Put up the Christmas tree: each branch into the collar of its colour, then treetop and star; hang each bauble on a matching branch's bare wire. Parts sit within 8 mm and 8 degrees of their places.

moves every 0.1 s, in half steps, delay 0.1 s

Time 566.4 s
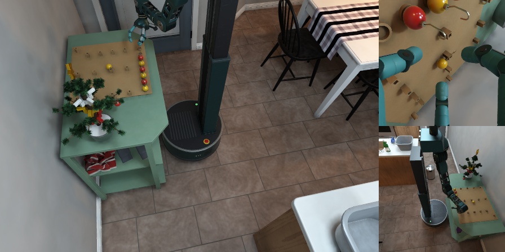C558 R420776580469564430457425450055t500464653i531518652m469518652e472725561

hold
hold
R483504491508490502500t500502500i499499500m501499500
R465508480514480503500t500505500i496498500m504498500
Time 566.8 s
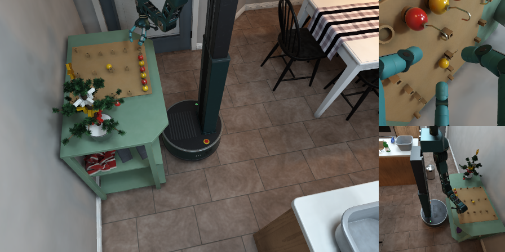C558 R420777580470565430457425450055t500464653i531518652m469518652e472725561

R444512467522472503500
R429514456530464504500t500503499m503498499
R421516449537460508500t500506498i493496498m508496498
R421514449539458510500t500501500i499499500m501500500
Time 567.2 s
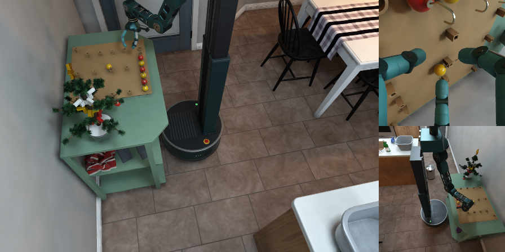C558 R408780573483577438474436428046t500469652i528516652m473516652e466724556

R423512449539458512500t500499501
R425512448539460516500
R429510446539460518500
R433508448539460518500
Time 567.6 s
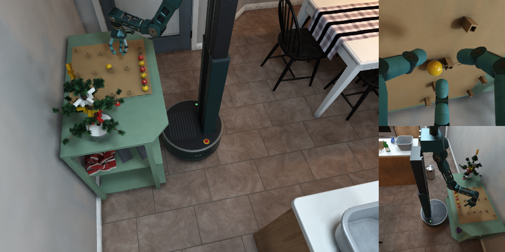C558 R391783562492591460505460408044t500469653i526515652m474515652e459723547

R439506452537464518500
R447504457531468516500
R464504468523476513500
R477502479515484509500
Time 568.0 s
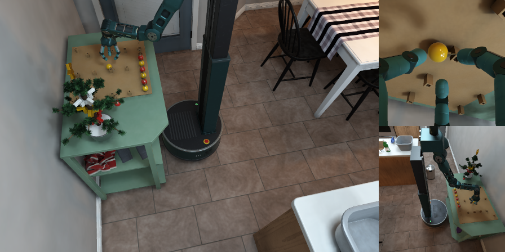C558 R378784553489598482534487407045t500469653i526515652m473515652e456723538

R489502491508492506500
hold
hold
hold
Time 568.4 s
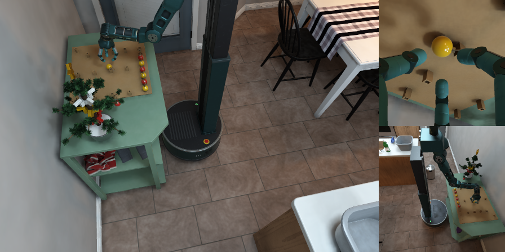C558 R376785551486598487539493408045t500469653i526515652m473515652e456723536

R498516498
R496532496498502500500
R496540496
R496542496
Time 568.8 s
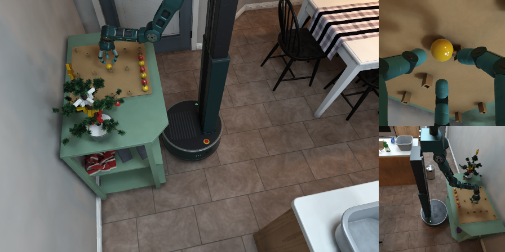C558 R375789550486598486538492408045t500469653i526515652m473515652e456723536

R496536496
R496528496500500500500
R498522496
R498516496
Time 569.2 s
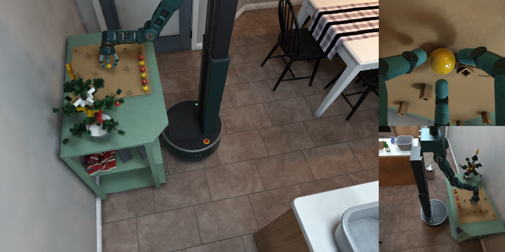C558 R374797550486598486538492408045t500469653i526515652m473515652e453722536

R498510498
R498508500
R500506500
hold
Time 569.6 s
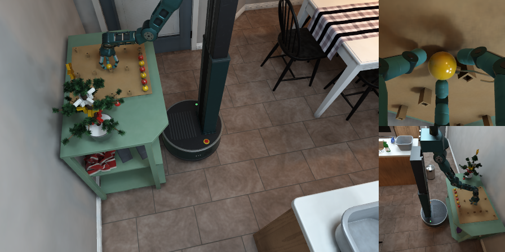C558 R374799549486598486538492408045t500469653i526515652m473515652e451721536

hold
Rt500503500i498499500m502499500
Rt500505500i496498500m504498500
Rt500505500
Rt500505500i496498500m504498500
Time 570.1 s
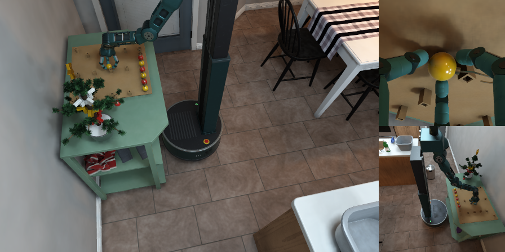C558 R374799549486598486538492408039t500473653i524514652m476514652e451721536

Rt500505500i496498500m504498500
Rt500501500i499500500m501500500
Rt500504498i495497498m505497498
Rt500507497i491495496m509495496
R500498498t500509496i489494495m511494495
R500492498
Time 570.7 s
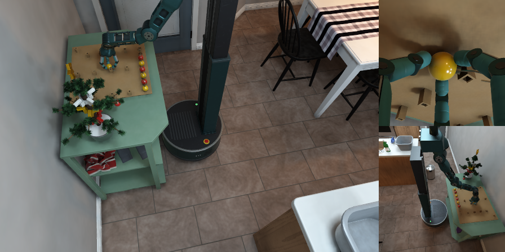C558 R374799549486598486538492408033t500476652i522513652m478513652e451721536

R500484496
R502476494
R504472492
R506470492
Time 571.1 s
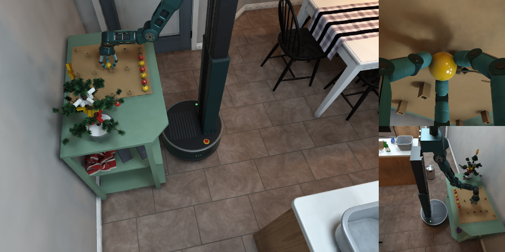C558 R374795548486598486538492408033t500476652i522513652m478513652e453721535

R506470492
R504472492
R502474494
R502486496
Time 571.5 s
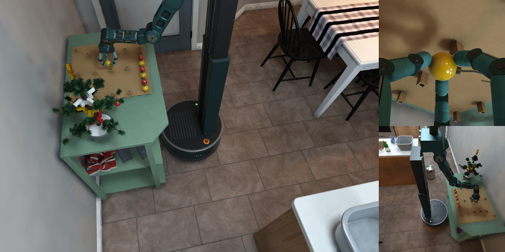C558 R375789546486598486538492408033t500476652i522513652m478513652e455723534

hold
hold
hold
R499492480490504499500
R497484456478510499500
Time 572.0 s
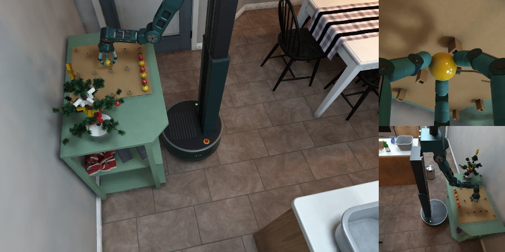C558 R375788546486598486538492408033t500476652i522513652m478513652e456723534

R498478430464514498500
R503476412456518497500
R506474403452518495500
R510474399449518493500
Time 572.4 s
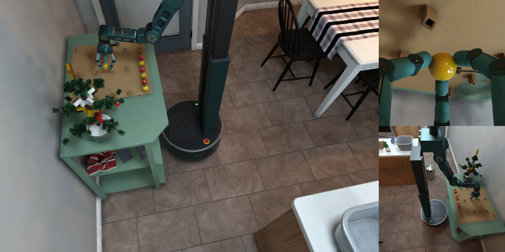C558 R375783531485592464528469409033t500476652i522513652m478513652e455723534

R512474399449518491500
R514472399449518489500
R516470401449518487500
R518470401449516485500
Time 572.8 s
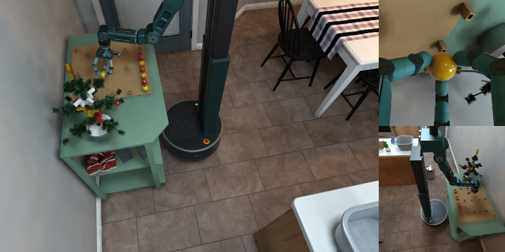C558 R378777508483574435514436424033t500476652i522513652m478513652e456723532

R520468401451514485500
R520466401453512485500
R520464403457510483500
R518464405459512480500
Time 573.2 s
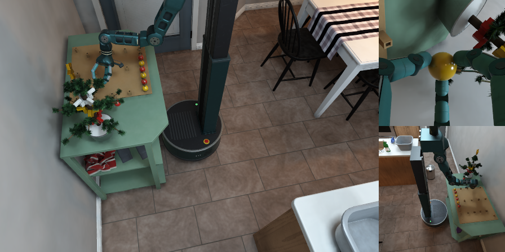C558 R382769486481548414498413451033t500476652i522513652m478513652e458724530

R514466409458518474500
R509470419460520470500
R503478444470518476500
R500486470483514481500
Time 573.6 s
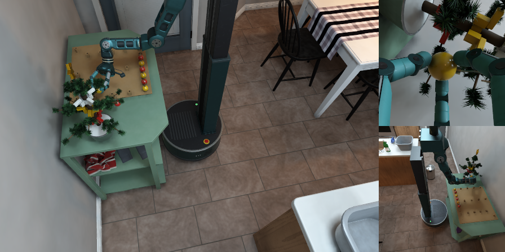C558 R385761465476524406477405481033t500476652i522513652m478513652e459725527

R499494488
R500498498498502496500
hold
hold
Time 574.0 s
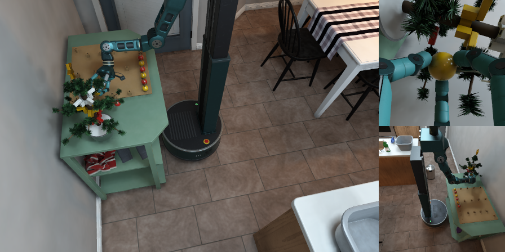C558 R385759461472519406467406491033t500476652i522513652m478513652e460725526

R490502499500498502500
R484502497500496504500
R480500497498494504500
R480500497498494502500
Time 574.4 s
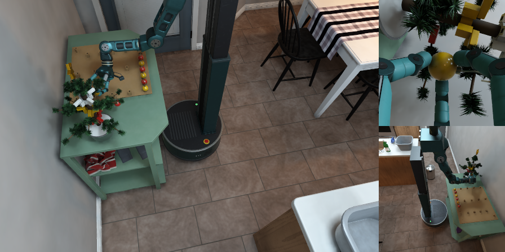C558 R383759461473519405468406490033t500476652i522513652m478513652e457724525

R480502497
R480504497
R486508497
R492512496
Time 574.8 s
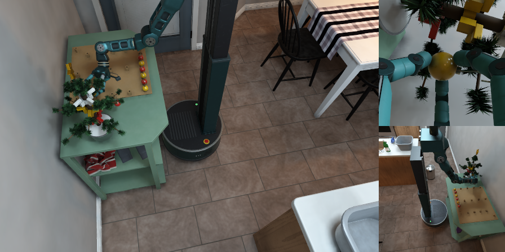C558 R378760460476517405470405491033t500476652i522513652m478513652e451720525

R496512498502500498500
R500512500504500494500
R504510502502500492500
R504506502502500492500
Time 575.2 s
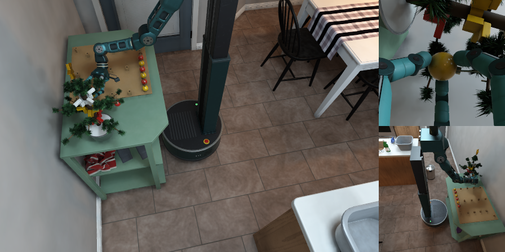C558 R377762460476519405467406489033t500476652i522513652m478513652e449719524

R504504502502500494500
R504504500502500494500
hold
Rt500507497i489495495m511495495
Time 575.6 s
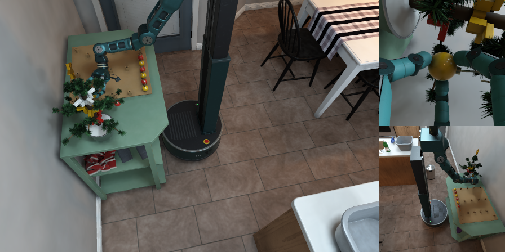C558 R378763460477521405463408489033t500476652i522513652m478513652e448718524

Ri489495495m511495495
Ri489495496m511495496
Rt500506498i492496497m508496497
Rt500502499i497499499m503499499
Rt500499500i501500500m499500500
R500502500t500499500
Rt500498500i501501500m499501500
Rt500497500i502501500m498501500
Rt500496500i503501500m497502500
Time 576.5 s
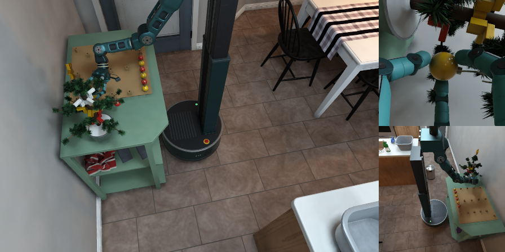C558 R379764460477521405462408489037t500475652i524514652m476514652e448718524

hold
Rt500497500m499501500
hold
R500498502
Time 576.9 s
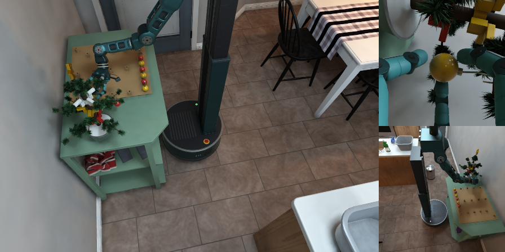C558 R378764460477521405462408488043t500471652i526515652m474515652e448718524

R503496512m499500500
R505496522
R508494534
R510490539
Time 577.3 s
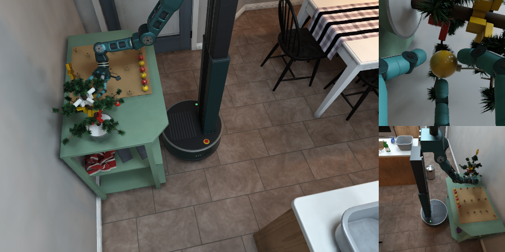C558 R379763463477521405462408488045t500469652i527515652m473515652e449719525

R510492537
R506494530
R503496516
R500498504
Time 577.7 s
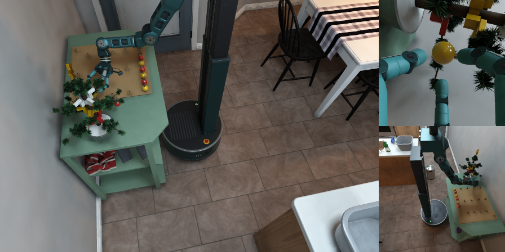C558 R381762471477521405462408488045t500469652i527515652m473516652e452721529

hold
hold
R501506510501506488500
R501512522503516476500
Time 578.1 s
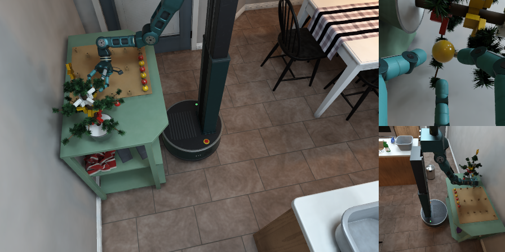C558 R381762471477522405461409489045t500469652i527515652m473516652e452721529

R502518536504524464500
R505524546505532454500
R505528552507536447500
R505528554509538445500
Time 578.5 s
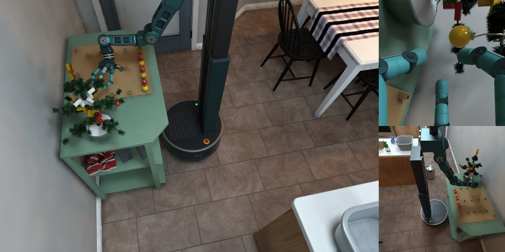C558 R381766480466534412434425497045t500469652i527515652m473516652e454722531

R505526556511538447500
R505526556511540449500
R508526558513542449500
R508524558513542451500
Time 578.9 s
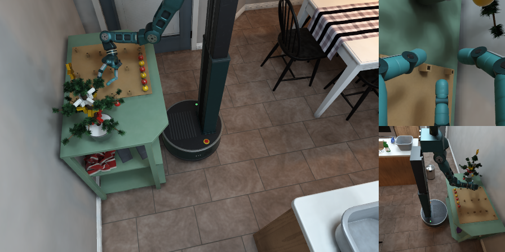C558 R382773493459555427412456516045t500469652i527515652m473516652e455723534

R510524560515542453500
R512522559517544453500
R512520559517546455500
R514520559517548457500
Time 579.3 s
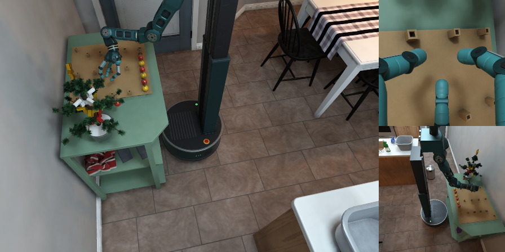C558 R385778506463577448411485542045t500469652i527515652m473516652e456723536

R514518559518548459500
R516516559520548461500
R518514559520550461500
R518512559518552463500
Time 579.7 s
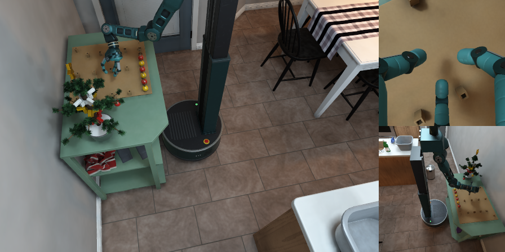C558 R389783520474592471430502571045t500469652i527515652m473516652e456723538

R518510559518554465500
R520508557518556467500
R522504557518556467500
R524504557518556469500
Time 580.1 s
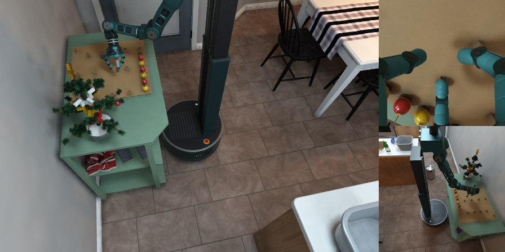C558 R393785533492599491466506594045t500469652i527515652m473516652e456723541

R524502557516556471500
R523500553516558473500
R523500553517560475500
R525500553515560477500
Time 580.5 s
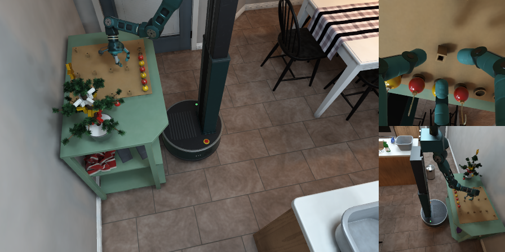C558 R399785546513599502510496599045t500469652i527515652m473516652e456723543

R527498552515560477500
R525498549515560477500
R525498549513560479500
R525496549513562481500
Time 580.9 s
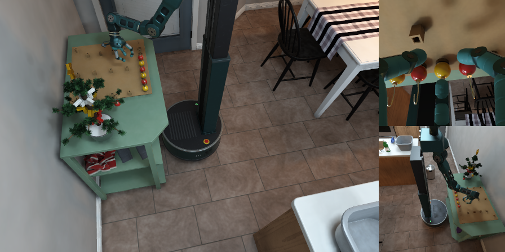C558 R405785557532595502551481584045t500469652i527515652m473516652e457723547

R525496547513562481500
R525496547513562483500
R525496545513558485500
R523498541511554485500
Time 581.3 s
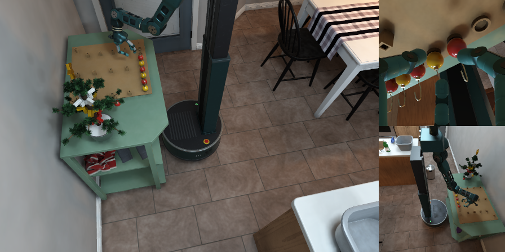C558 R411784568543590493580466550045t500469652i527515652m473516652e459723550

R516498531509542489500
R509498519506526494500
R506498508504512496500
hold
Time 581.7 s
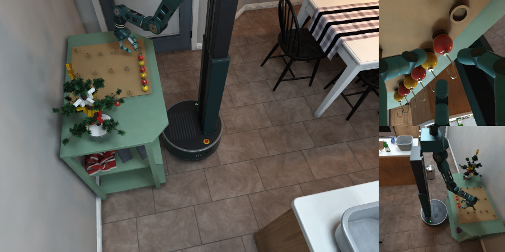C558 R414784573546587485587458525045t500469652i527515652m473516652e460722553

hold
hold
R508518498
R518536495500500502500
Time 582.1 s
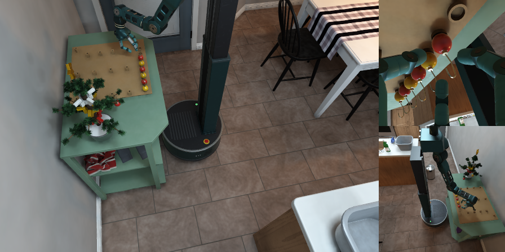C558 R414784573546587485587458524045t500469652i527515652m473516652e460723553

R526548492
R526550492
R522544493
R520534495
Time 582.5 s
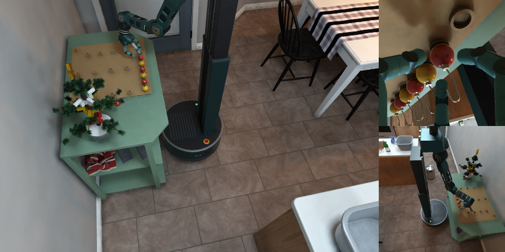C558 R420794572546588485588458524045t500469652i527515652m473516652e464725551

R514524497
R510518497
R504510498
hold
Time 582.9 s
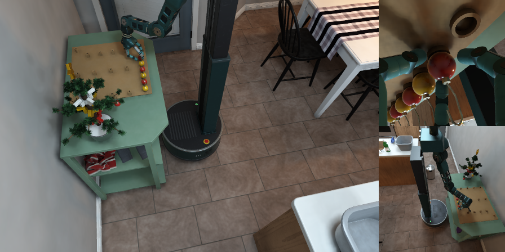C558 R422799571546588485588458524045t500469652i527515652m473516652e466726550

hold
Rt500502500i498499500m502499500
Rt500504500i496498500m504498500
Rt500504500
Rt500504500i496498500m504498500
Rt500504500i496498500m504498500
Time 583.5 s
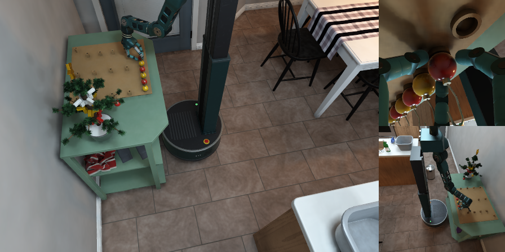C558 R422799571546588485588458524038t500473652i524514652m476514652e466726550

Rt500504500i496498500m499500500
Rt500501500i498499499m502499499
Rt500504498i494496497m507496497
Rt500505497i492496496m509495496
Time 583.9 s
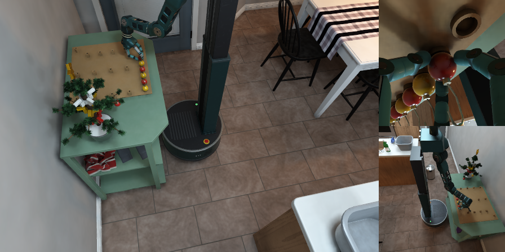C558 R422799571546588485588458524035t500475653i522513653m476514653e466726550

R502498500498498508500m508495497
R504496500499496518500t500505498
R506498500498494526500
R506498500498494532500
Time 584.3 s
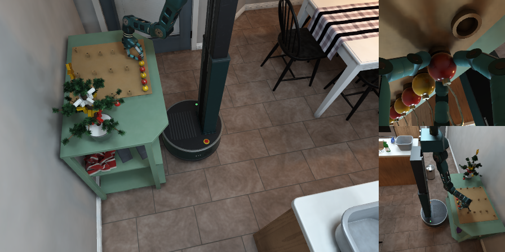C558 R422799571540590485590464526034t500475652i522512652m477513652e470727549

R506496500498494534500
R506496500498492536500
R506498500498492536500
R506500500496492538500
